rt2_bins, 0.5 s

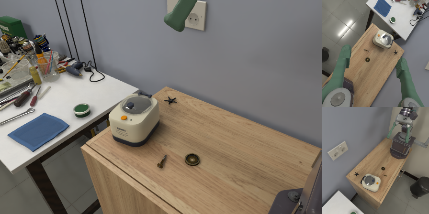R 331 20 417, 53 11 -84, 39 -91 13, 100. Camera 115 339 511, 51 -61 -61, -78 -63 -3

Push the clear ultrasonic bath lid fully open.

0 144 124 107 132 134 135 0
